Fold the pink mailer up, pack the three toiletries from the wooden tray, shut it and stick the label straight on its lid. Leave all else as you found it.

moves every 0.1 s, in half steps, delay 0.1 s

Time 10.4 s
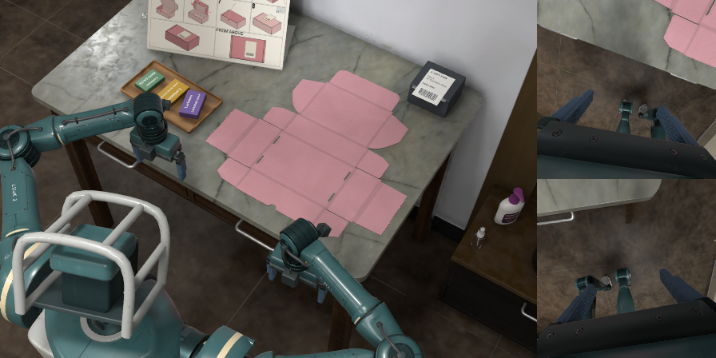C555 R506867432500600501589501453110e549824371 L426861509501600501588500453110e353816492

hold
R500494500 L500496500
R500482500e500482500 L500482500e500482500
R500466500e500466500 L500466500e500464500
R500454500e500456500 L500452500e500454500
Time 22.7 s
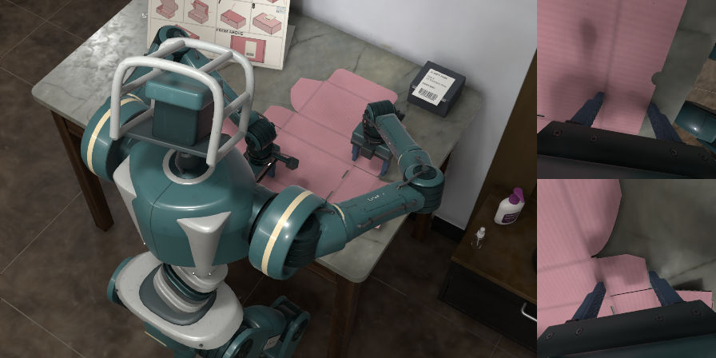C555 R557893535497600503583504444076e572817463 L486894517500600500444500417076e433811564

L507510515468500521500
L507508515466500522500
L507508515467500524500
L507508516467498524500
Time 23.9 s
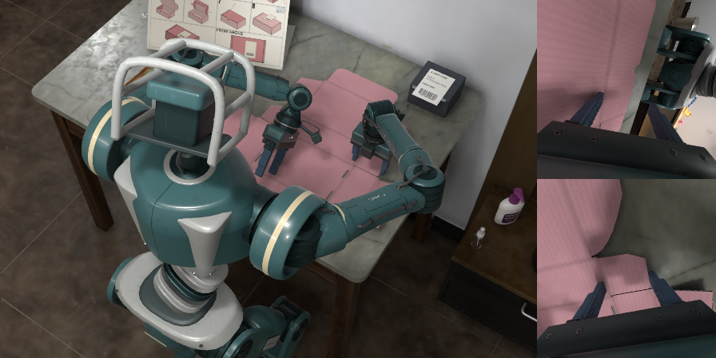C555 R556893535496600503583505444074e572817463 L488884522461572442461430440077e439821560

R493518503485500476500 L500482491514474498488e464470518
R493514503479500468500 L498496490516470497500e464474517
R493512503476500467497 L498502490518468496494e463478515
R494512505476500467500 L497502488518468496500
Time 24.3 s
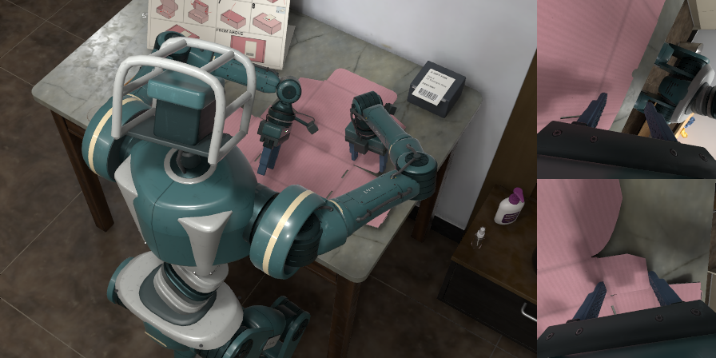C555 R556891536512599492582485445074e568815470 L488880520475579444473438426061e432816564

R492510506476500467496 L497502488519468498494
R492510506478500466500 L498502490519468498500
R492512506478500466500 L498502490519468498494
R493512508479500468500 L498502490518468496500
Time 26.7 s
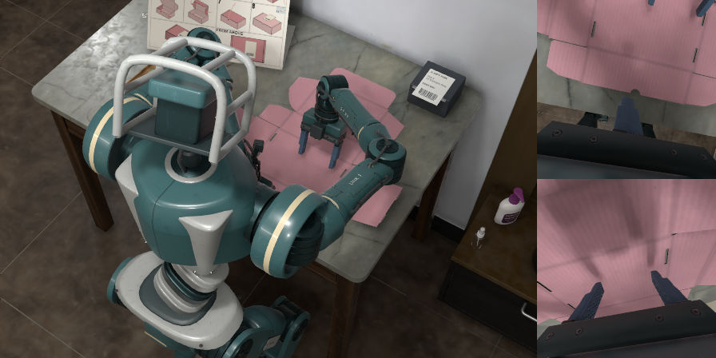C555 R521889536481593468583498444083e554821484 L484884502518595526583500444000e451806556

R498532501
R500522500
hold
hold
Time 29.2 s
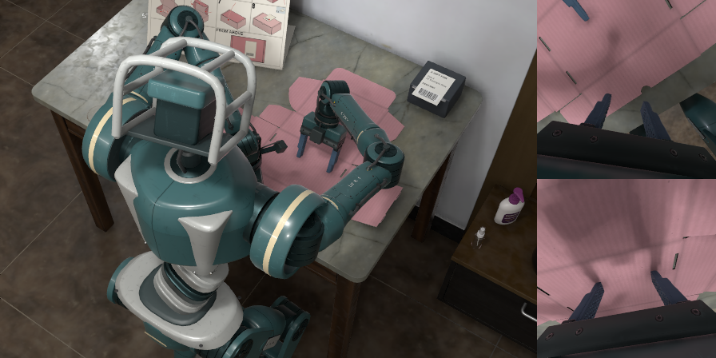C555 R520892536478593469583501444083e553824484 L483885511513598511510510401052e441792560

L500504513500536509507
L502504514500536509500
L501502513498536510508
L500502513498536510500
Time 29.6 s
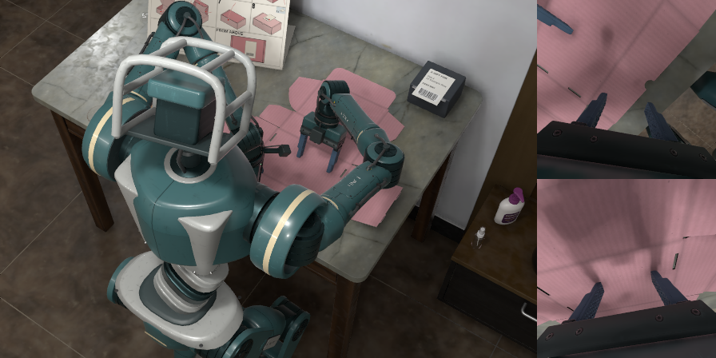C555 R520892536478593469583501444083e553824484 L483886514510599508482510402066e441789560

L500504513500536509507
L500504513500536509500e501488497
L500506513499534507500e506490493
L500520509498524505500
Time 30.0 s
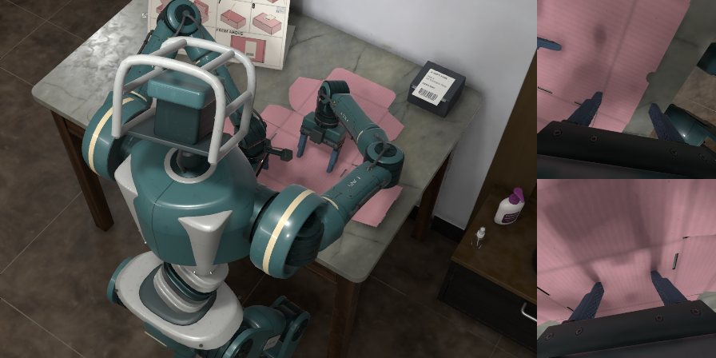C555 R520892536478593469583501444083e553824484 L483886516505600505455507411081e441787560

L501532506500514504500
L502536504501506502500
L501530502500502500503
L498518501
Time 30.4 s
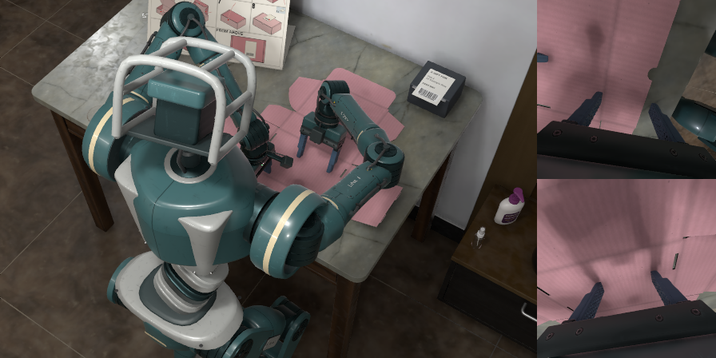C555 R520892536478593469583501444083e553824484 L483892517503600505444505417081e443789559

L501506502
hold
hold
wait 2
L486504513e477510513
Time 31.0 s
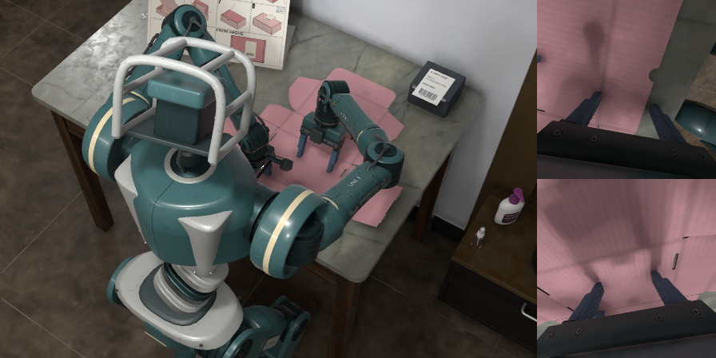C555 R520892536478593469583501444083e553824484 L483894517503600504444505417084e443791559

L474506525e455520523
L469510529e453524522
L476512529e463520515
L486512526e476518509
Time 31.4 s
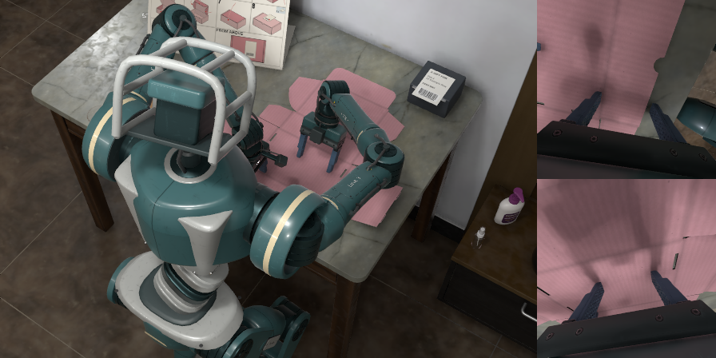C555 R520892536478593469583501444083e553824484 L479894520504600503445505417084e436794563

L494514525e484520507
L498522521
L499530518507504501494
L499532518e506524499
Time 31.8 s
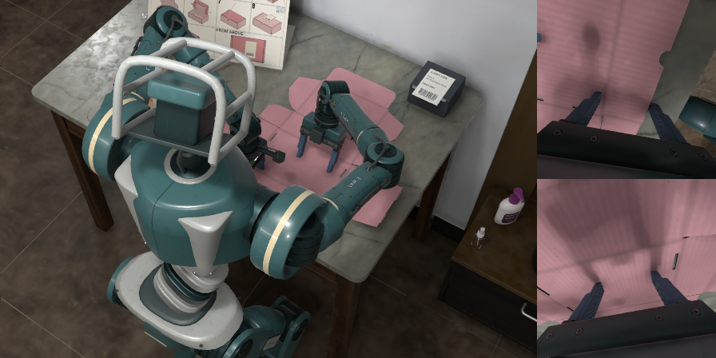C555 R520892536478593470583501444083e553824484 L478894522503600501445503416085e431797565

L500532520e497528503
L500532520506502499500
hold
hold
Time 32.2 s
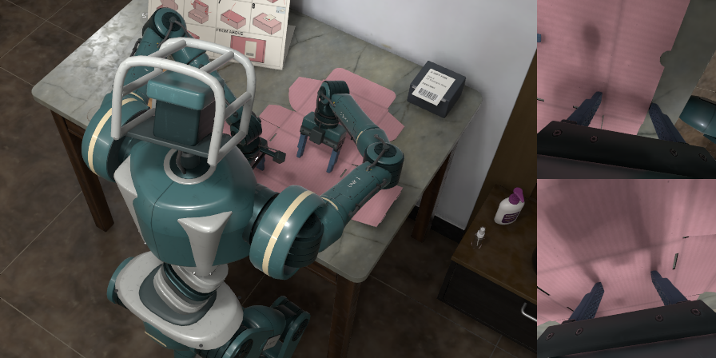C555 R520892536478593470583501444083e553824484 L478894522502600502445503417082e430798565

L500532520504502500505
L498526521494502507500
L498522521481502517505
L499516518471502524500
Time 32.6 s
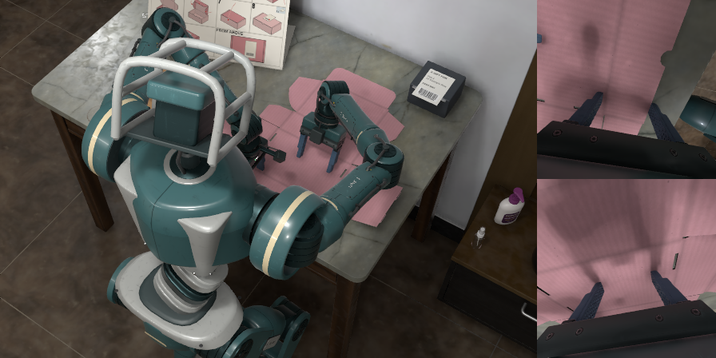C555 R520892536478593470583501444083e553824484 L479894523502600500445501417079e430798565

L499514518466502527505
L500514520466500527500
L500514520467500524504
L501514522467500524500
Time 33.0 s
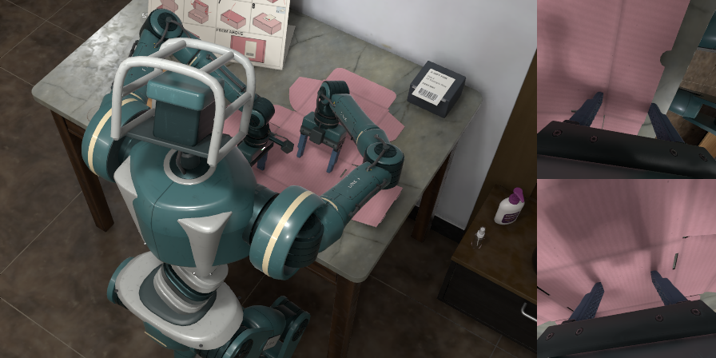C555 R520892536478593470583501444083e553824484 L479891523487597480446476420078e428800566

L501514522467500524490e515540495
L503516521469500523500e521542493
L504520523471500522496e526542490
L504518523473500519500
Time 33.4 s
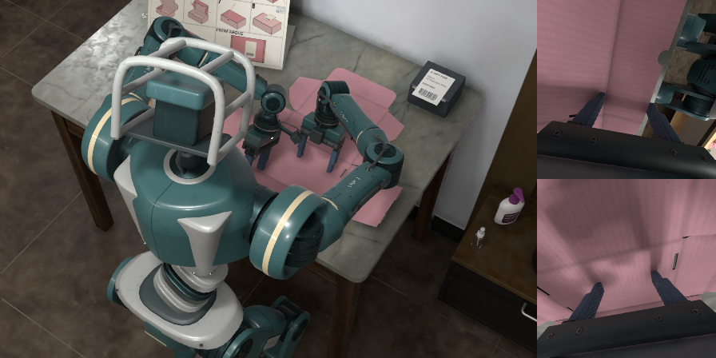C555 R520892536478593470583501444083e553824484 L480889524472586457452449429073e431806565

L503520521477500517500
L502524519485500511496
L499526518494500507500
hold
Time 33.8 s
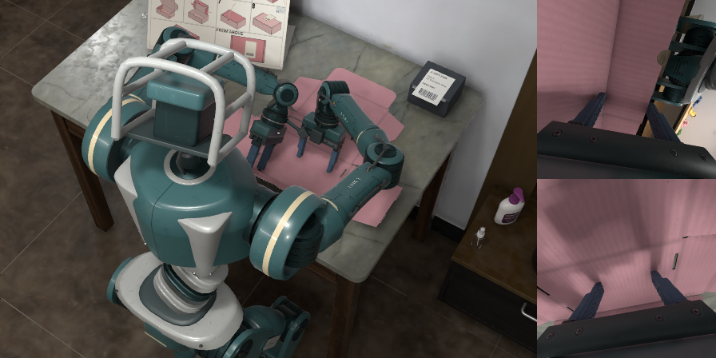C555 R520892536478593470583501444083e553824484 L481887526462572442459431440071e435812563

hold
hold
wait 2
L501498517506498499504
L504470518508492498497
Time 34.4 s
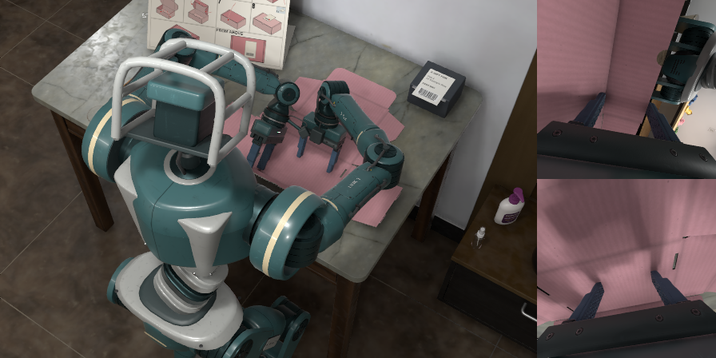C555 R520892536478593470583501444083e553824484 L481887526461571441460429441071e435813563

L505466506512482497500e475462512
L504482489516474497489e472464511
L501498484519470498500e469472510
L502502486519468498494e469472510
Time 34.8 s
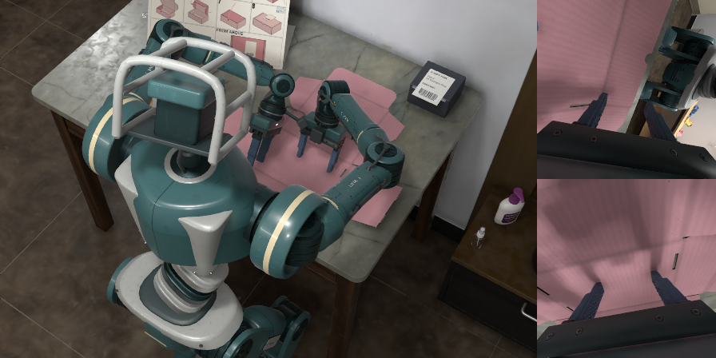C555 R520892537478593469583501444083e553824484 L481881527470577443467436431064e430807565

L502500486518468496500
L501500484518468496494
L500502485518468496500
L502502486518468496494
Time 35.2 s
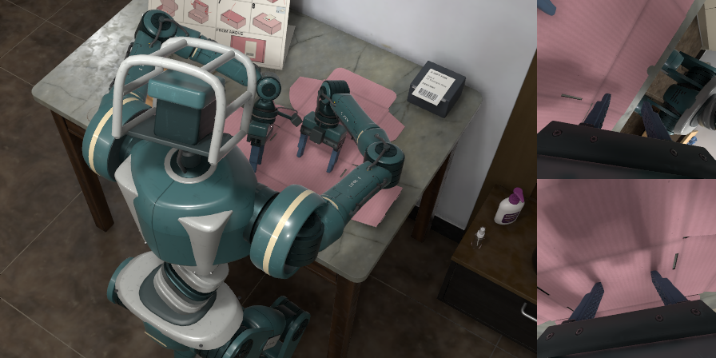C555 R520892537478593469583501444083e553824484 L481881523485585449484447417052e424801567

L502500486517470499500
L501500484517470499494
L502502486518468496500e500460496
L500502487518468496495e506458493
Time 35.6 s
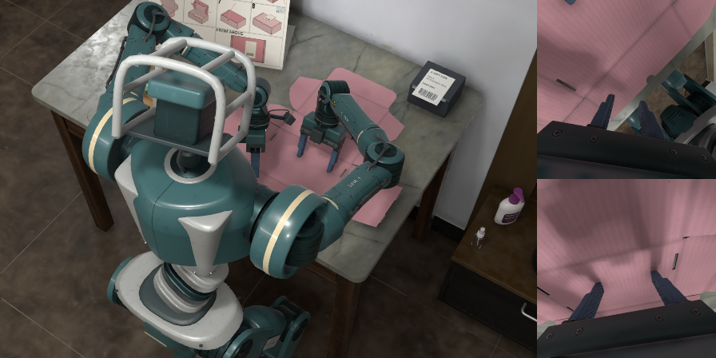C555 R520892537478593469583501444083e553824484 L482881519497591459504459409040e421795567

L500500485518468496500e507470492
L501500484518468496494e507482497
L502502486518468496500e520480491
L502504486519466498494e532476488
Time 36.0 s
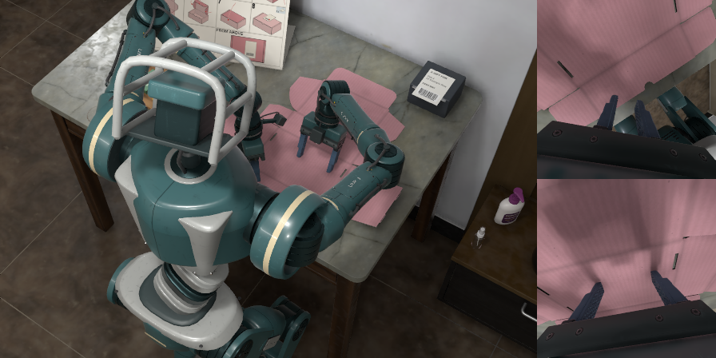C555 R520892537478593469583501444083e553824484 L481881516507595471522470407030e423788565

L502506486519466498500
L502504486518468496494
L500506487518468496500
L502506486518466496495
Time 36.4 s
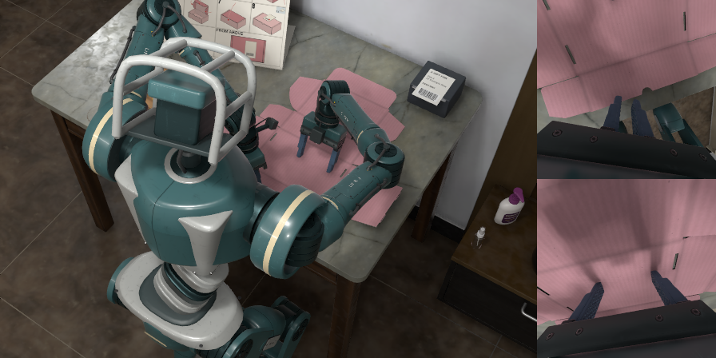C555 R520892537478593469583501444083e553824484 L482881512515598489546483413017e430784563

L501508484518466496500
L501508484518468496496
L502506486518468496500
L501506484518468496494
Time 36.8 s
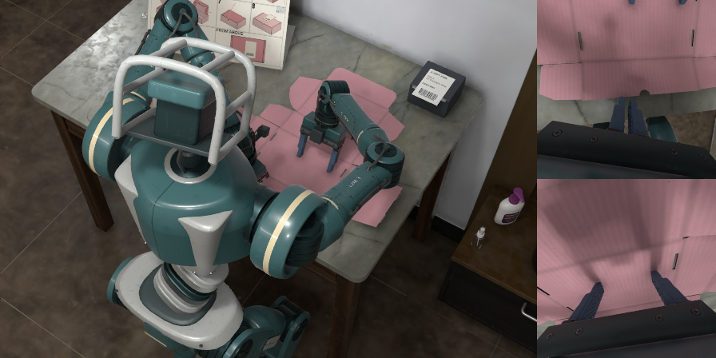C555 R520892537478593469583501444083e553824484 L482883508518598507565493425006e440787560

L502506486515470495500
L501506488514474496500
L501504493510482498500
L500504496506490499500
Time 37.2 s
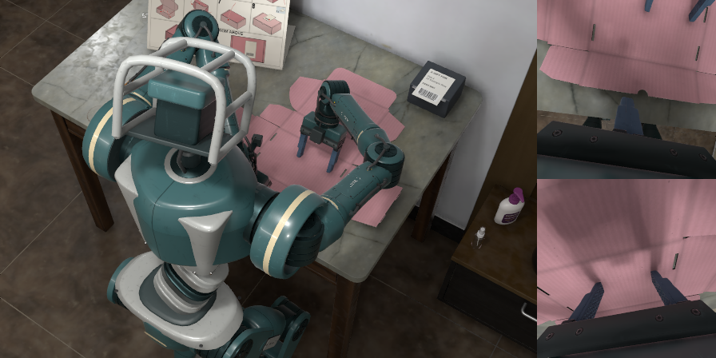C555 R520892537478593469583501444083e553824484 L482884505518596522580499440000e452792555

hold
hold
hold
R501518497 L498524501502500499500e514510492
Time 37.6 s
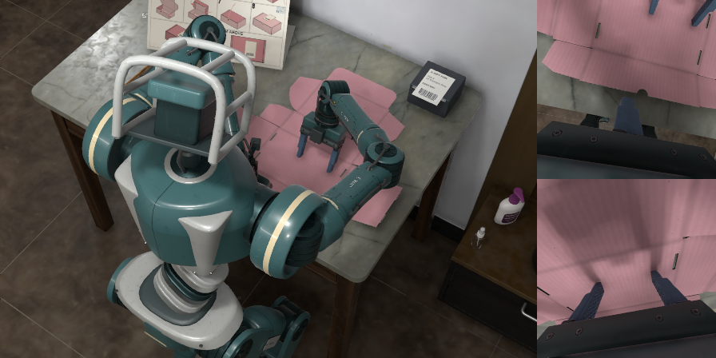C555 R520892537478593469583501444083e553824484 L482884504517595526583500444000e455793553

L497544503505500496500e519530489
L504548514e509534496
L513536523502500499500
L514508522
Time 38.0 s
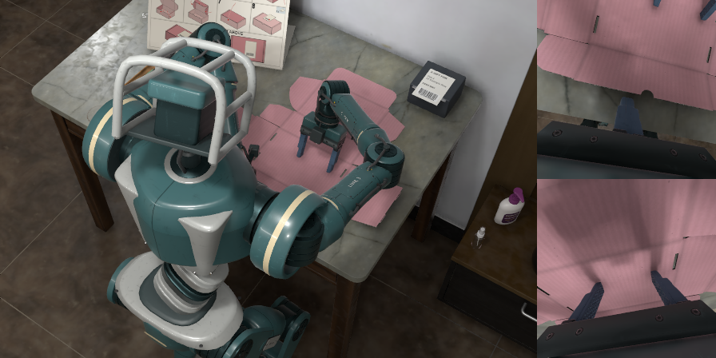C555 R520892537478593469583501444083e553824484 L481890505519594528583500444000e457798552

L512480517
L514464520502500499500
L520460528
L526462537501500497500
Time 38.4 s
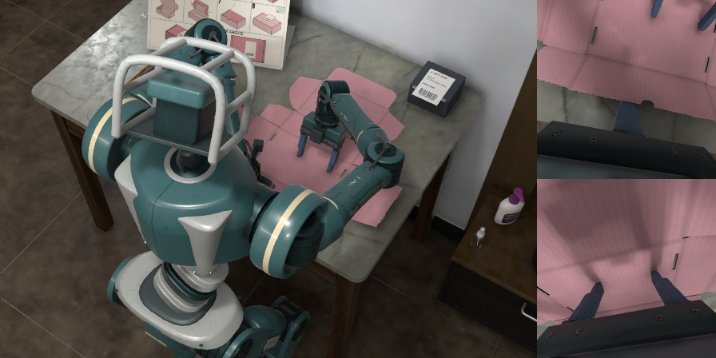C555 R520892537478593470583501444083e553824484 L484890509519594528583500444000e455795553

L528468542503500497500e474464510
L530478546e480468505
L533486549505500498500
L534492550512500492500
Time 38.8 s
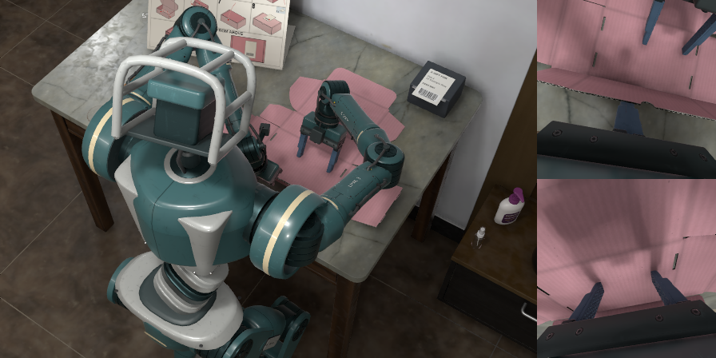C555 R520892537478593470583501444083e553824484 L490882517521593530583500444000e449788555

L534498550517500488500
L534506550518500487500
L531514549518500487500e513512494
L527520540517500488500e516516493
